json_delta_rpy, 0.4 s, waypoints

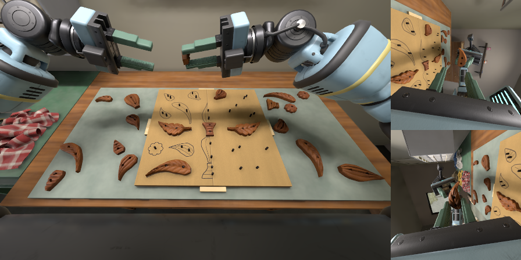R 532 14 233, 0 98 -17, 13 -17 -98, 26. L 535 111 232, -1 -97 -23, -20 -23 95, 44. Base. Head 0 55. Camera 220 0 383, 57 0 -82, 0 -100 0

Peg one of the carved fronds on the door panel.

{"right": {"position": {"x": -0.5, "y": 25.4, "z": -37.2}, "rotation": {"roll": -26.3, "pitch": -12.0, "yaw": 8.7}, "grip": 0.00}, "left": {"position": {"x": -43.0, "y": 81.7, "z": -39.9}, "rotation": {"roll": 28.5, "pitch": -25.2, "yaw": -21.7}}}
